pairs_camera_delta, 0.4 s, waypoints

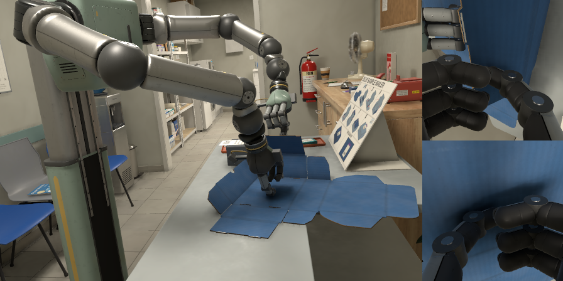R 171 139 1005, 34 82 46, 34 -56 75, 0, tips 0 1 144, 23 11 108, 0 11 108, -23 11 108. L 218 -17 1103, -1 94 -35, 51 31 80, 0, tips 0 0 145, 23 -11 108, 0 -11 108, -23 -11 108. Base. Camera 393, -10 -97 -22

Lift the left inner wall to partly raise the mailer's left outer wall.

R: position x=-2 y=+5 z=+1 rotation rx=-0.3 ry=-0.2 rz=+0.4 grip=+6 thumb thumb_x=+0 thumb_y=-13 thumb_z=+6 index index_x=+0 index_y=+0 index_z=+1 middle middle_x=+0 middle_y=+1 middle_z=+1 ring ring_x=+0 ring_y=+0 ring_z=+1 | L: position x=+42 y=-15 z=+81 rotation rx=-3.4 ry=+0.7 rz=+2.2 thumb thumb_x=+0 thumb_y=+1 thumb_z=+0 index index_x=+0 index_y=+0 index_z=+1 middle middle_x=+0 middle_y=-1 middle_z=+0 ring ring_x=+0 ring_y=+0 ring_z=+1 | base forward=+0 left=+0 turn_left=+0.0
